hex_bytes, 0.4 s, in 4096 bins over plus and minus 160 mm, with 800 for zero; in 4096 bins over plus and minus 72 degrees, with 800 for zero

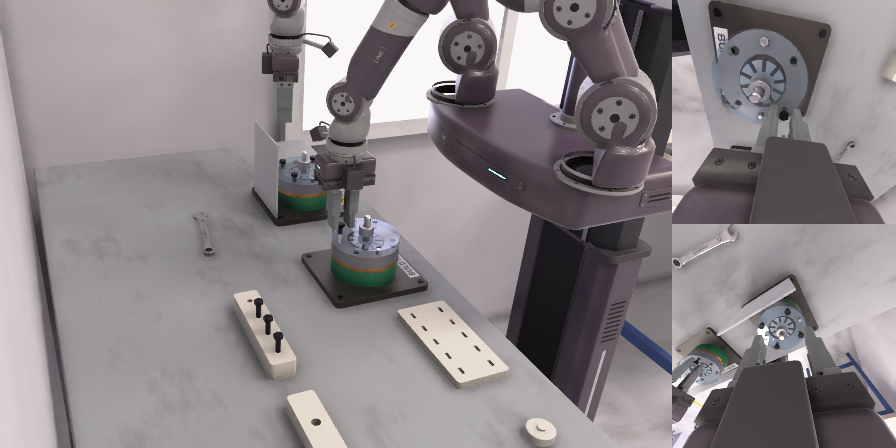R -78 474 1354, 0 100 0, -8 0 100, 56. L 41 577 1088, -1 100 0, -93 -1 -38, 20. Base. Camera 1527, 3 47 88, 100 -6 0

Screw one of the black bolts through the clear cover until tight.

8008008008008008006778017FF7FA7F67FA7FBFFF800800800
